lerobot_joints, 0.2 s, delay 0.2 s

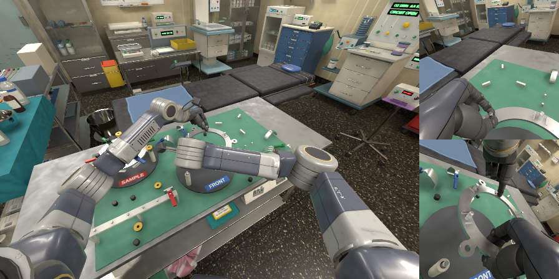R joints 0 76 -82 90 34 -102 92, 492 54 125, 6 -3 -100, 98 -20 7, 0, tips 15 43 122, 25 53 123, 6 49 121, -10 43 56, -22 42 51. L joints 25 66 -60 67 61 -57 34, 671 54 158, 1 -52 -85, -99 9 -6, 0, tips 16 -39 124, 16 -56 126, 7 -45 63, -10 -43 56, -22 -42 51. Torso joints 589. Base. Camera 117 9 605, 73 4 -68, 6 -100 0
{"right_j1.pos": 0.5, "right_j2.pos": 75.6, "right_j3.pos": -82.4, "right_j4.pos": 90.1, "right_j5.pos": 34.2, "right_j6.pos": -102.4, "right_j7.pos": 91.7, "right_grip.pos": 0, "right_thumb_x.pos": 15.3, "right_thumb_y.pos": 43.0, "right_thumb_z.pos": 121.9, "right_index_x.pos": 24.6, "right_index_y.pos": 53.2, "right_index_z.pos": 123.3, "right_middle_x.pos": 5.7, "right_middle_y.pos": 49.3, "right_middle_z.pos": 120.8, "right_ring_x.pos": -9.8, "right_ring_y.pos": 42.7, "right_ring_z.pos": 55.5, "right_little_x.pos": -21.7, "right_little_y.pos": 41.8, "right_little_z.pos": 50.8, "left_j1.pos": 25.1, "left_j2.pos": 66.4, "left_j3.pos": -59.5, "left_j4.pos": 67.4, "left_j5.pos": 61.4, "left_j6.pos": -56.5, "left_j7.pos": 34.4, "left_grip.pos": 0, "left_thumb_x.pos": 15.8, "left_thumb_y.pos": -39.1, "left_thumb_z.pos": 123.7, "left_index_x.pos": 16.0, "left_index_y.pos": -56.1, "left_index_z.pos": 125.8, "left_middle_x.pos": 6.8, "left_middle_y.pos": -45.1, "left_middle_z.pos": 63.0, "left_ring_x.pos": -9.8, "left_ring_y.pos": -42.5, "left_ring_z.pos": 55.8, "left_little_x.pos": -22.1, "left_little_y.pos": -41.8, "left_little_z.pos": 50.8, "t1.pos": 588.6, "forward.pos": 0.0, "left.pos": 0.0, "turn_left.pos": 0.0}

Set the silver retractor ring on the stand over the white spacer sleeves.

{"right_j1.pos": 0.8, "right_j2.pos": 75.7, "right_j3.pos": -82.1, "right_j4.pos": 90.2, "right_j5.pos": 34.5, "right_j6.pos": -102.2, "right_j7.pos": 91.2, "right_grip.pos": 0, "right_thumb_x.pos": 15.3, "right_thumb_y.pos": 60.0, "right_thumb_z.pos": 114.9, "right_index_x.pos": 21.2, "right_index_y.pos": 41.9, "right_index_z.pos": 118.6, "right_middle_x.pos": 5.7, "right_middle_y.pos": 42.3, "right_middle_z.pos": 116.9, "right_ring_x.pos": -9.9, "right_ring_y.pos": 43.0, "right_ring_z.pos": 55.6, "right_little_x.pos": -21.4, "right_little_y.pos": 41.7, "right_little_z.pos": 50.9, "left_j1.pos": 24.9, "left_j2.pos": 66.5, "left_j3.pos": -59.5, "left_j4.pos": 67.4, "left_j5.pos": 61.6, "left_j6.pos": -56.6, "left_j7.pos": 34.3, "left_grip.pos": 0, "left_thumb_x.pos": 18.8, "left_thumb_y.pos": -64.3, "left_thumb_z.pos": 112.0, "left_index_x.pos": 21.9, "left_index_y.pos": -28.2, "left_index_z.pos": 111.8, "left_middle_x.pos": 6.8, "left_middle_y.pos": -45.1, "left_middle_z.pos": 62.9, "left_ring_x.pos": -9.9, "left_ring_y.pos": -41.9, "left_ring_z.pos": 56.4, "left_little_x.pos": -21.5, "left_little_y.pos": -41.0, "left_little_z.pos": 51.4, "t1.pos": 588.8, "forward.pos": -12.9, "left.pos": 39.1, "turn_left.pos": -2.6}
